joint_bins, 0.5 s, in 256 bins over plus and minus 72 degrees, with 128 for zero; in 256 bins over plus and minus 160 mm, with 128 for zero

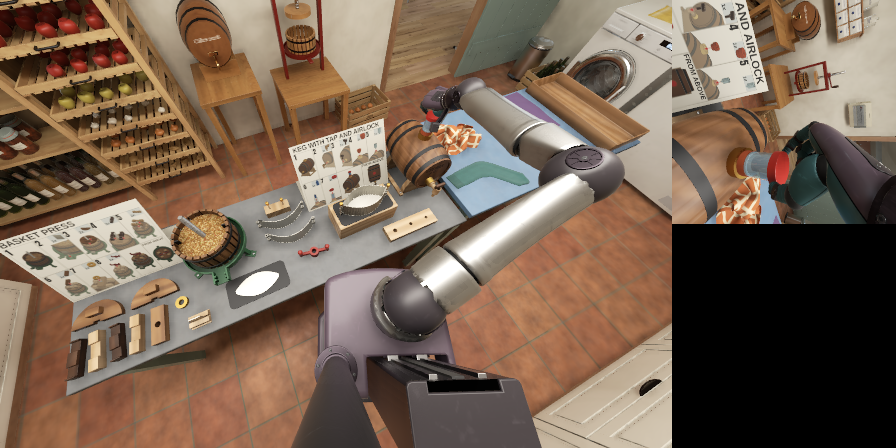R joints 56 66 67 73 -65 30 -42, 729 -224 348, 36 -43 -83, 75 66 -1, 28, tips 14 17 124, 14 75 125, 6 45 63, -10 43 56, -22 42 51. Torso joints 807. Base. Camera 6 150 912, 45 -1 -89, -2 -100 0

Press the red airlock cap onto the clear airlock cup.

128 129 127 128 127 127 128 33 127 128 128 128 127 127 128 128 128 128 128 128 128 128 128 128 128 128 128
